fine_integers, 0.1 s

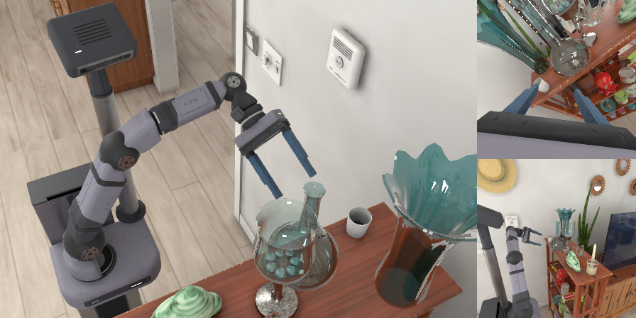R 277 484 86, 86 17 -49, -27 -65 -71, 92. Camera 880 29 943, -61 32 -72, 45 90 1
27704,48393,8569,-21570,8508,-11409,9202

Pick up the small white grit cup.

29263,52247,6961,-22845,4045,-14020,9202
